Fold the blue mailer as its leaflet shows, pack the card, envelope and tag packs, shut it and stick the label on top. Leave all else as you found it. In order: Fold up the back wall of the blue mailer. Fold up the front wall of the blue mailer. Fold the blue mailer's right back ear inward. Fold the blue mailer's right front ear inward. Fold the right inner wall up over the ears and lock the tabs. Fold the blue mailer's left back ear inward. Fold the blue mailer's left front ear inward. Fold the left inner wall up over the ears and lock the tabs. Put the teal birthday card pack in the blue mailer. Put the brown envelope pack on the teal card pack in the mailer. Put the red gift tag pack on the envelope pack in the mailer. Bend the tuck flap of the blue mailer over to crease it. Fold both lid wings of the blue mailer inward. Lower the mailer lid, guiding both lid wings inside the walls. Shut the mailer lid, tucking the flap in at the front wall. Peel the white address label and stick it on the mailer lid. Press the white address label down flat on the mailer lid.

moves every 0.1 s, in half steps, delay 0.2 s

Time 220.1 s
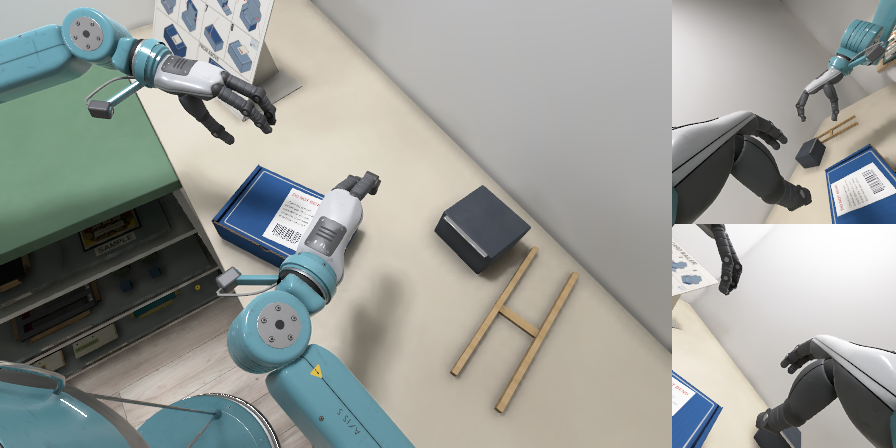C560 R512611317533577555539436566073t516503625i521590626m504591625e532609219 L472604351555582485421557522072t515497624i521410626m504409625e361590342

hold
hold
hold
hold
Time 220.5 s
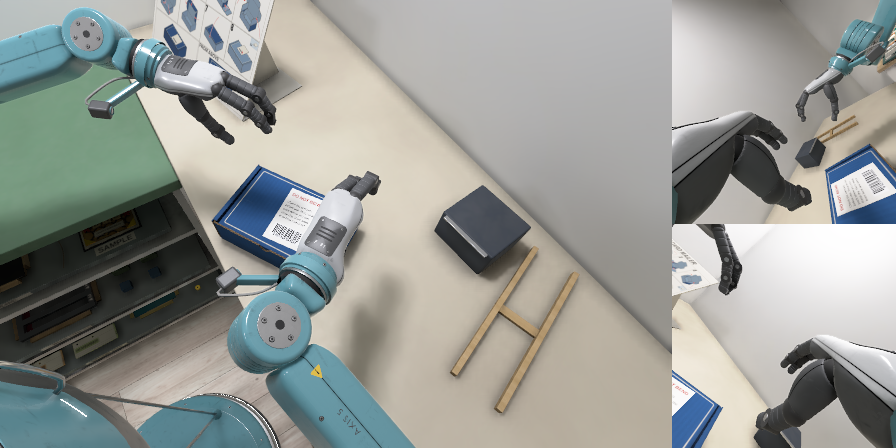C560 R512611317533577555539436566073t516503625i521590626m504591625e532609219 L472604351556582485421557522072t515497624i521410626m504409625e361590342

done
